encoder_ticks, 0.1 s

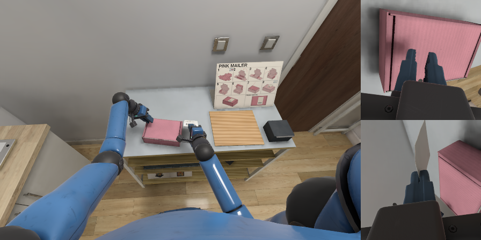R joints -16 -13 110 -17 -37 118, 538 -129 170, 88 6 -48, -48 11 -87, 0. L joints -2 34 57 27 -87 -12, 640 91 126, 4 -45 -89, -26 -87 43, 16. Torso joints 822. Base. Head -8 56. Camera 101 -10 887, 56 -8 -83, -14 -99 0
1870,1896,3303,1852,1625,3389,0,2020,2433,2700,2351,1053,1907,16,822,0,0,2048,1956,2681

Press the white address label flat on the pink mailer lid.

1772,1945,3255,1727,1580,3537,0,2020,2433,2700,2352,1053,1907,16,823,0,0,2048,1956,2681
